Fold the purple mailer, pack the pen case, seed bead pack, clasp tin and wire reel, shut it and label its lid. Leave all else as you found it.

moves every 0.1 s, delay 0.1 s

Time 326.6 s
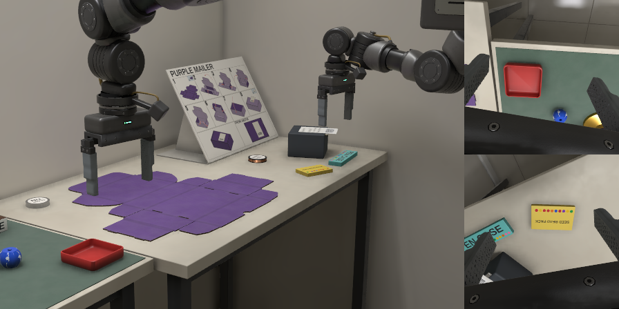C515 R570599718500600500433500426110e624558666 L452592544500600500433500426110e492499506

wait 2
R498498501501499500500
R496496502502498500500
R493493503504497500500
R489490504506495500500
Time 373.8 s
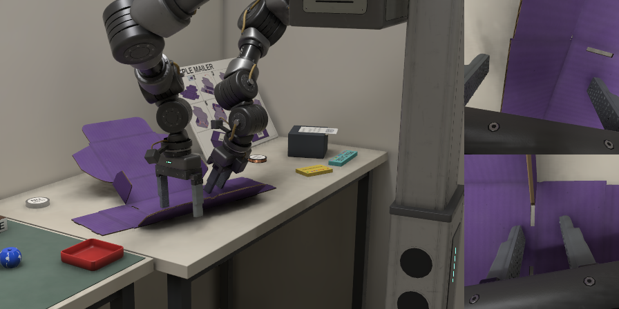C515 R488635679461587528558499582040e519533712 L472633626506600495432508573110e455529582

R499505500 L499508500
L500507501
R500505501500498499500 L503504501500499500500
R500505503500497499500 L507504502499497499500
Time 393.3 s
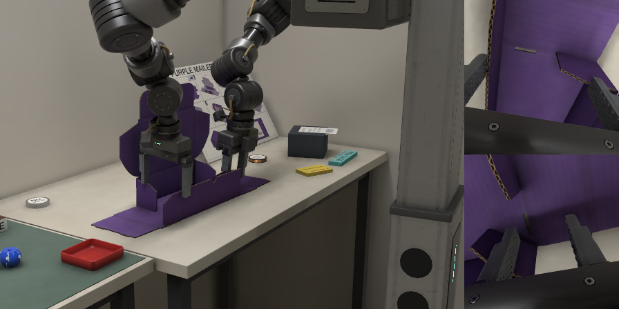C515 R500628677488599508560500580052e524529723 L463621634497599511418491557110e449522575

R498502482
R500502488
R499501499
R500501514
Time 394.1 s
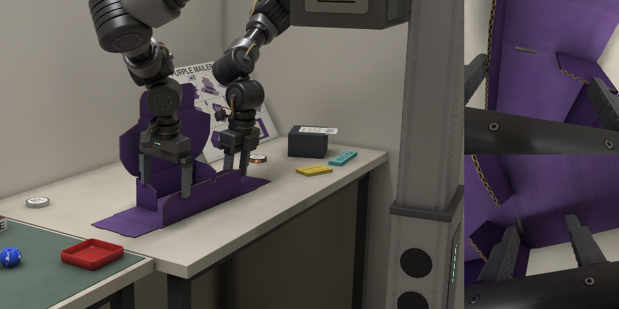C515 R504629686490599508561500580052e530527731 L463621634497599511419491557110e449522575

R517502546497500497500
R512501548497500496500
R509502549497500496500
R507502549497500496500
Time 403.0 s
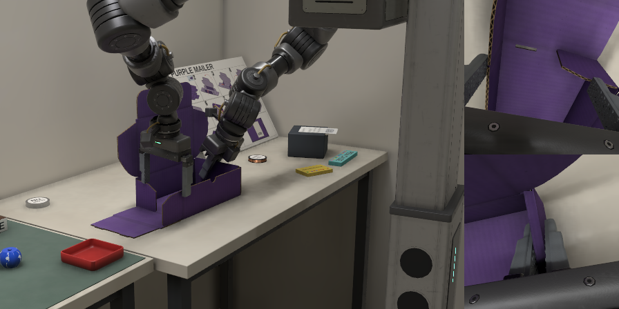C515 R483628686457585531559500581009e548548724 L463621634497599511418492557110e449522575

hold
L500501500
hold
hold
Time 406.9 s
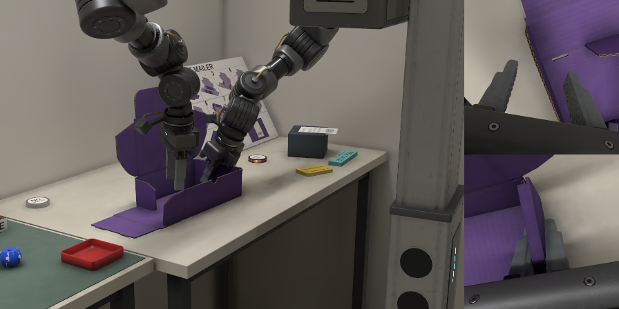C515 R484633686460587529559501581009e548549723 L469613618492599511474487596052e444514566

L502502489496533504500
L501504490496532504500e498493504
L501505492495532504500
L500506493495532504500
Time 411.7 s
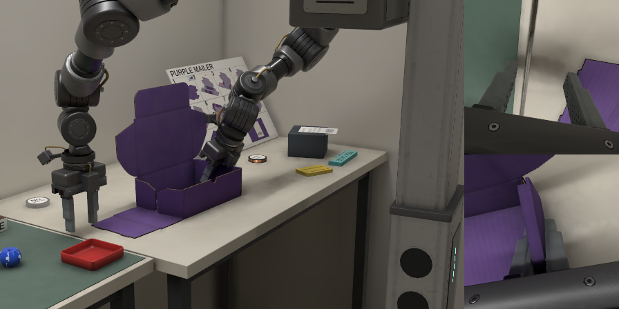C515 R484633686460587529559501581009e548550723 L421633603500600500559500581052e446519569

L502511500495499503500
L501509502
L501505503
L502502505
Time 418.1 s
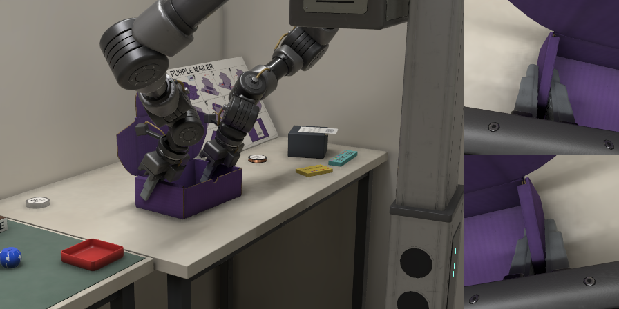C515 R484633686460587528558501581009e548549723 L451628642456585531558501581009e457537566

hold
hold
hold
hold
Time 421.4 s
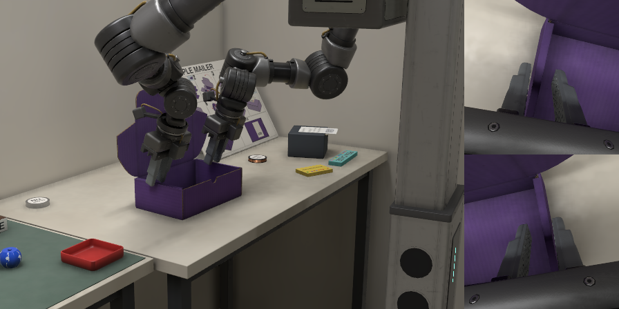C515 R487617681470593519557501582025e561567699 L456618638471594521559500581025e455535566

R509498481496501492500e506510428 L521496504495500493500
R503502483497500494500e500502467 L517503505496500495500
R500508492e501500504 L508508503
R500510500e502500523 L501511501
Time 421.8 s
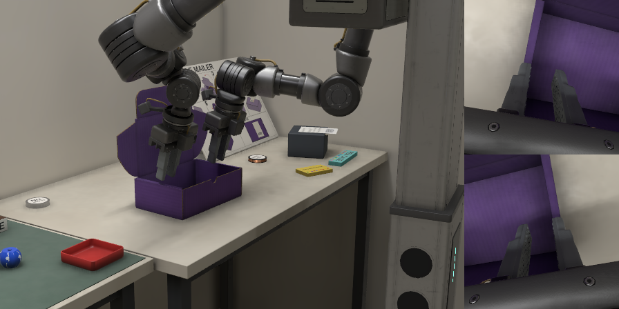C515 R490616675478597514558501581025e566572672 L463616639479596516559500581025e456535572

R500509501e502499525 L500510501
R501509499e502498523 L500510500
R501511500e502499523 L500512499
R501512500e503500517
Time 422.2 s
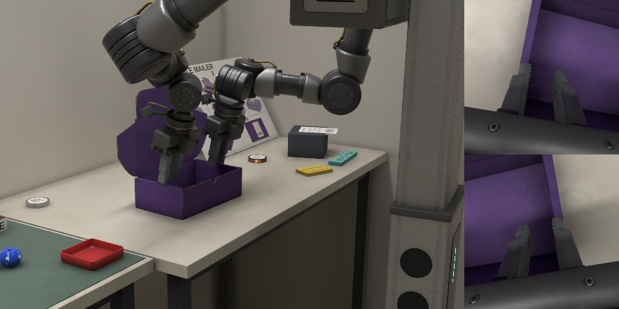C515 R490618675478596516558500582025e566571681 L463618639478596515559500581025e457536572

L500512499
hold
hold
hold
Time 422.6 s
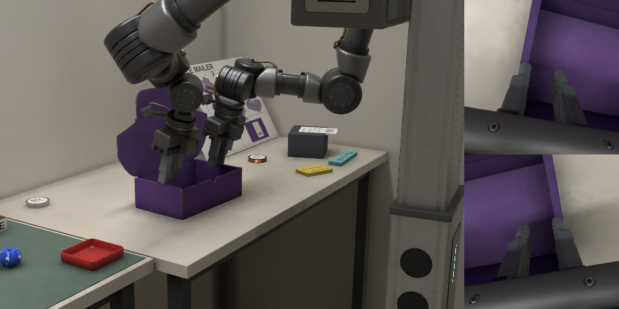C515 R490618675478596517558499582025e566572681 L463618639477596515559501581025e457536573

R503492503498500500531e510505475 L500492497
R507476509497501500500e515506447 L501472494500500497500e484478501
R517472522496511500500e516502444 L500455487499498495500e473457503
R529481531494522499500e514498459 L504451476496497491500e469445501
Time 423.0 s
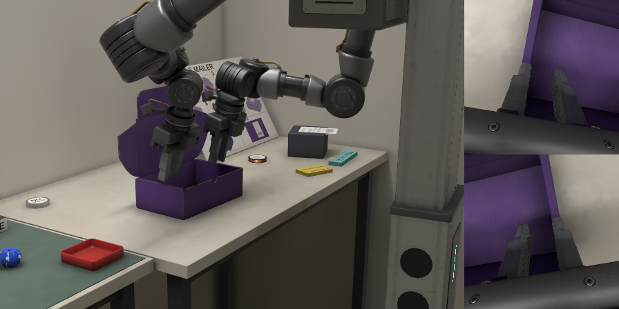C515 R491614677479597515558500581027e569573671 L463614639479597515559501581025e455533573

R536490539493528499500e517499476 L505452469494496489500e470440496
R536495543493527499500e519500488 L505454468494496489500e473438492
R536497545494526499500e519501496 L503456468494496489500e477436489
R535496544494526499500e515501499 L504457467494497489500e481435487
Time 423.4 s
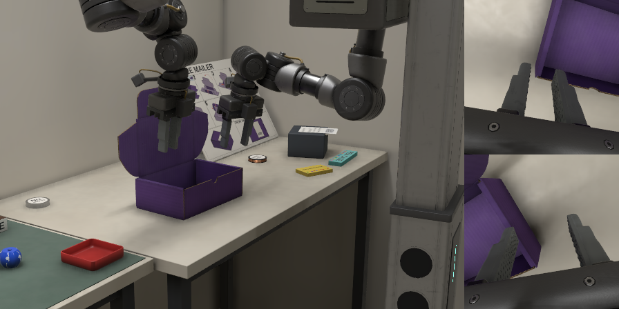C515 R505609694485598511584507554056e577573657 L465592626492599508554498584025e441504570

R536496542494527499500e510501501 L504456466493497489500e486434485
R538496540494528499500e506501503 L505456466493496489500e491435483
R540498538495527499500 L505455467494496490500e495444478
R542501537496525498500 L505455467494497490500
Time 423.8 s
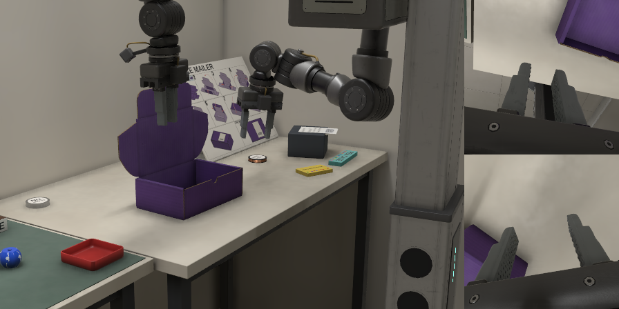C515 R519607711490599507598509519056e579573657 L467575613506600499549497587025e437479563

R543503535496524497500 L505456467493497489500e501461472
R545504533496525497500 L504456467492496489500e503458472
R546504533496526497500 L504455467493496489500e506459471
R546504533497526496500 L505456468493497490500
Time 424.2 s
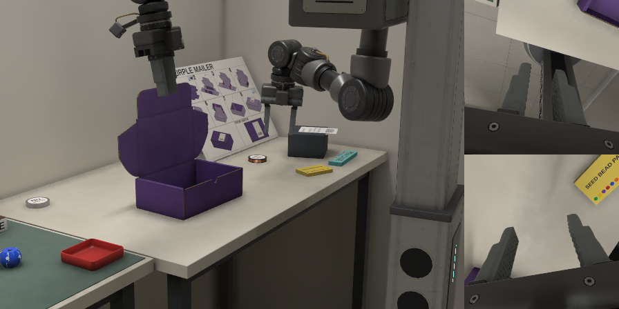C515 R537608725495600503599506485056e579574660 L468557600520598491545499589025e438462551

R546504533497523496500 L505470478495498493500
R546505533498519497500
R545505533499512498500
R544505533
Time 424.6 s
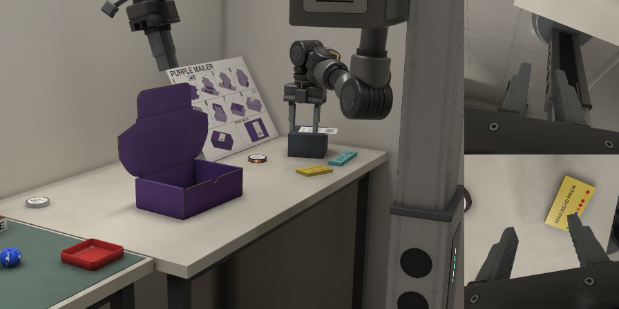C515 R555610738499600500590501456056e580574668 L470547593528595487542500591025e439457546

R544504533
R545503532
R546504531
R543504530
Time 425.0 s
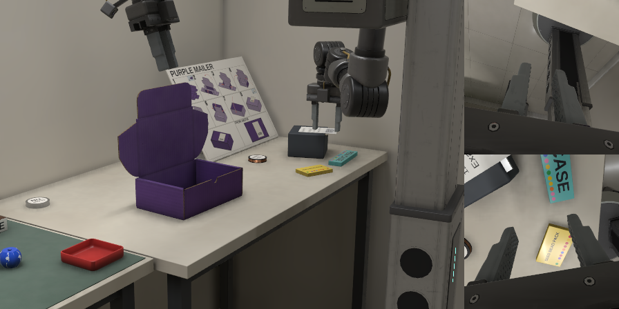C515 R573611751499600500589500455056e581574677 L470547593528595487542500591025e439457546

R528503520
R511501509
R501500501
R500499499
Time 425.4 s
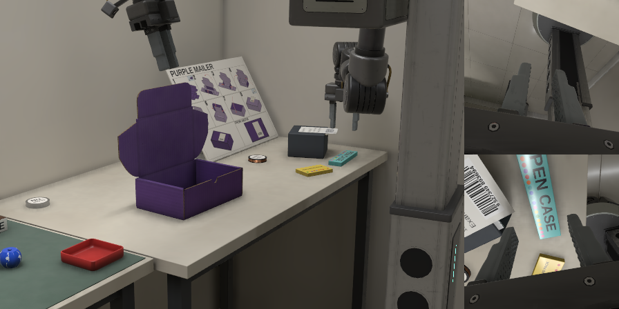C515 R582613758500600500589500455056e582573682 L470547593528595487542500591025e439457546

hold
hold
hold
R500501501 L501499500
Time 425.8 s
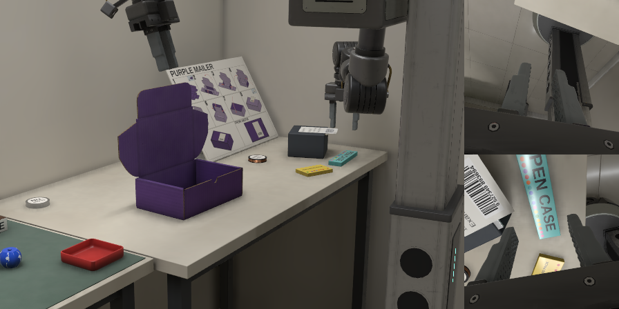C515 R582612758500600500589500455056e582573682 L470547593528595487542500591025e439457546

hold
L500499499
hold
hold
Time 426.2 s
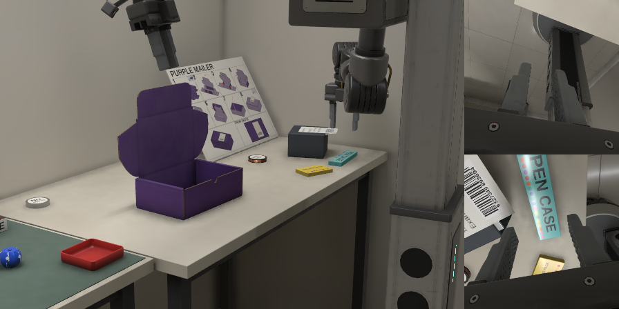C515 R582612758500600500589500455056e582573682 L470547593528595487542500591025e439457546

hold
R496519493
R493537485
R493547483
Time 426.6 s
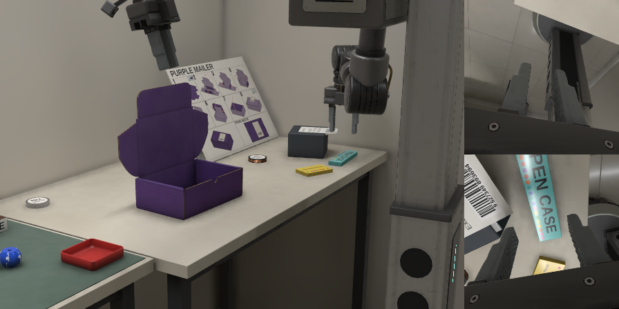C515 R581620756500600500589500455056e583574679 L470547593528595487542500591025e439457546

R495545487500501500500
R497536493
R499526497
R499514500
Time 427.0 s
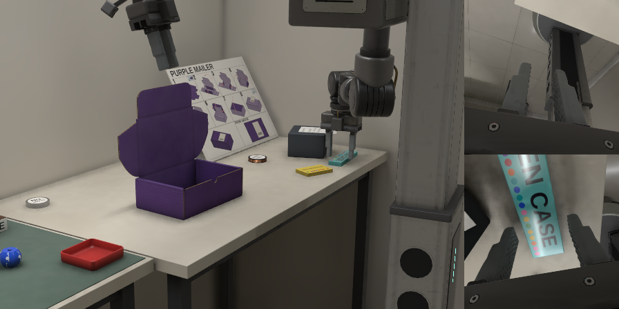C515 R580635752500600500589500454056e586574675 L470547593528595487542500591025e439457546

hold
R500500500
hold
hold
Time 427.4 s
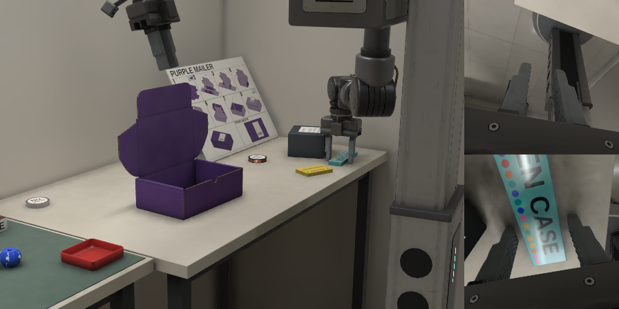C515 R580636752500600500589500454056e586574675 L470547593528595487542500591025e439457546

hold
R500500500500500500480
R500500500
hold
hold
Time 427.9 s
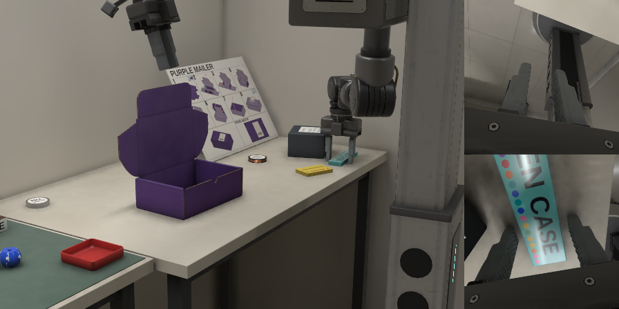C515 R580636752500600500589500454044e586574675 L470547593528595487542500591025e439457546

hold
hold
R500496500
R498479498
R494463494
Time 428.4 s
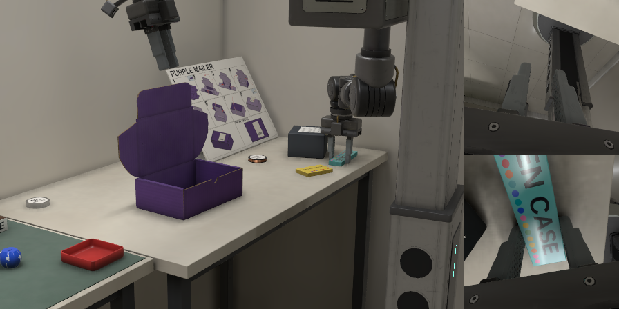C515 R580635752500600500589500454039e585574675 L470547593528595487542500591025e439457546

R482464483
R470476471500501500500
R463487463500502500500
R462492462
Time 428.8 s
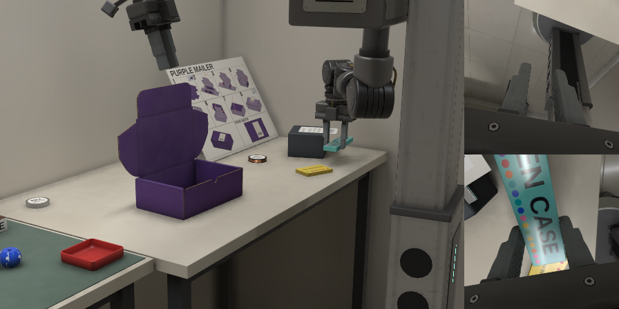C515 R571623744500600501588500453039e584574666 L470547593528595487542500591025e439457546

R461495462499502501500
R461496463499502501500
R461495463
R461495462500502500500
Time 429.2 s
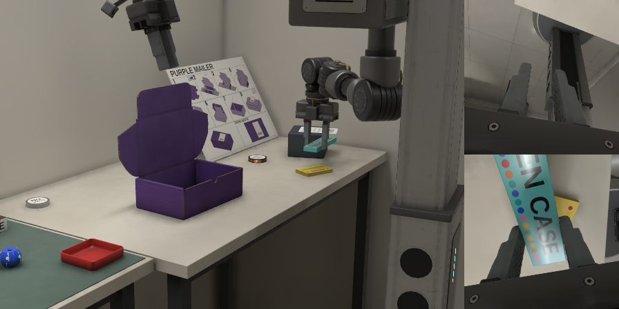C515 R555620729500600500587500451039e588573658 L470547593528595487542500591025e439457546

R460495462
R461495462499502500500
R461495462499502501500
R461495462
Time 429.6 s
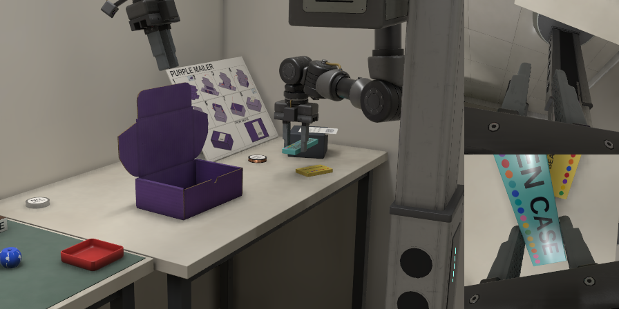C515 R540618713500600500586500449039e592573657 L470547593528595487542500591025e439457546

R461495463500501500500
R460495462500502500500
R460495463
R460495462499502501500
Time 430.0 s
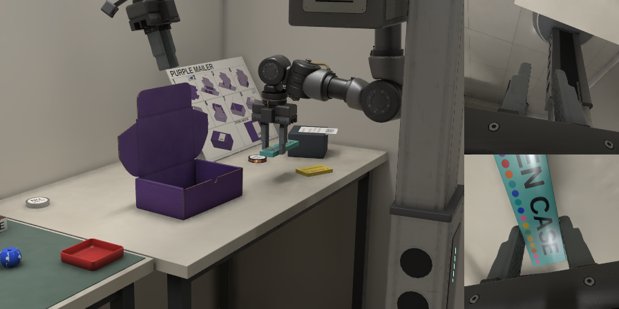C515 R524616698500600501585500447039e590574661 L470547593528595487542500591025e439457546

R460494462
R460495462499502500500
R460495463
R461495463500502500500
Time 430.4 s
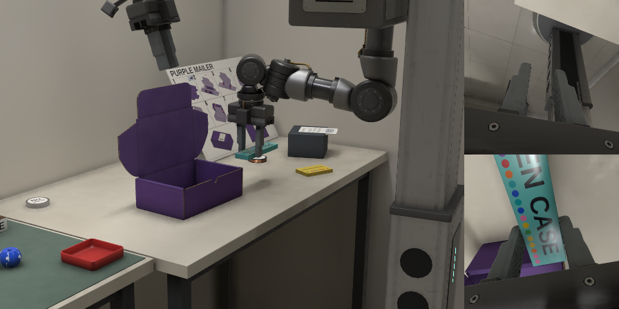C515 R508614682500600500583500445039e580574664 L470547593528595487542500591025e439457546

R461494463
R461494462500502500500
R461494462
R464495465499501501500
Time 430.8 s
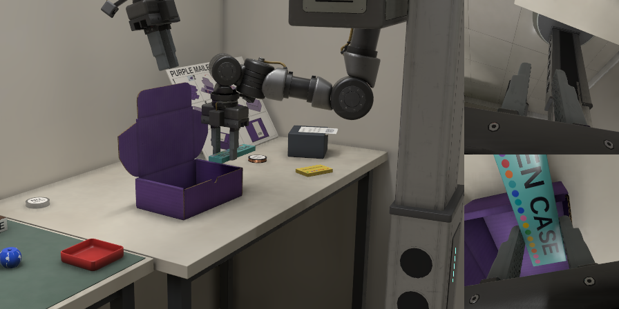C515 R492612667500600501582500443039e566572664 L470547593528595487542500591025e439457546

R476496477499501501500
hold
hold
hold
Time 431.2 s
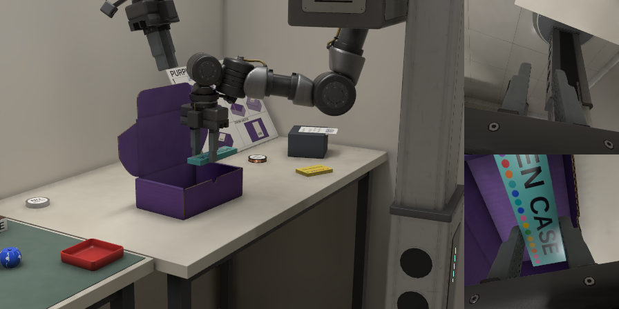C515 R484611659500600500581500442039e560570663 L470547593528595487542500591025e439457546

hold
hold
R499500500
R499500499
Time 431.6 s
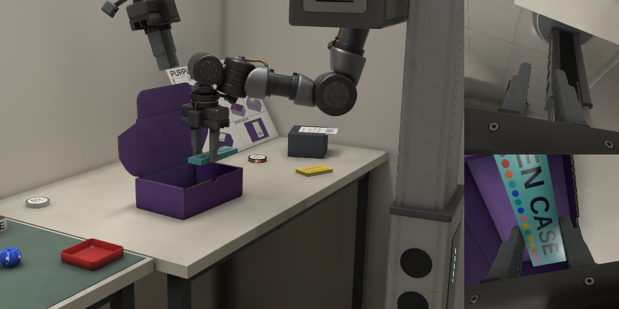C515 R484610659500600500581500442039e560570663 L470547593528595487542500591025e439457546

hold
R500499500
hold
hold
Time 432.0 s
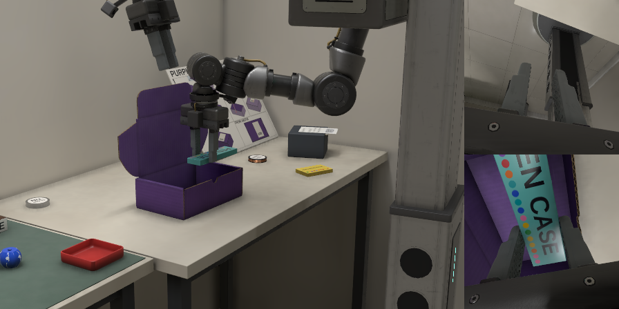C515 R484610659500600500581500442039e560570663 L470547593528595487542500591025e439457546

hold
Re500501506
Re500502511
Re500501513
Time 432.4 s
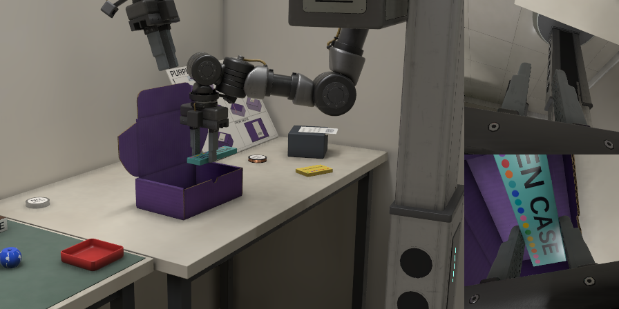C515 R484610659500600500581500442039e560571665 L470547593528595487542500591025e439457546

Re499500512
Re498500512
R499501499
R487505489e486496501
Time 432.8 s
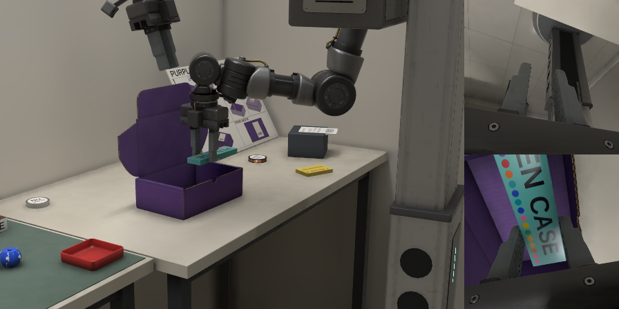C515 R484610659500600500581500442039e560571669 L470547593528595487542500591025e439457546

R475511480
R478509482
R490504492
hold
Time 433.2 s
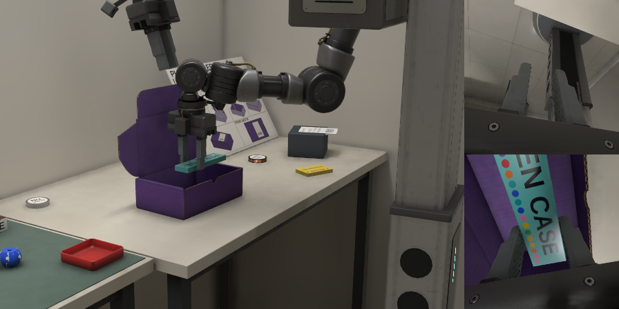C515 R476614653500600500581500442039e553568667 L470547593528595487542500591025e439457546

hold
hold
hold
hold
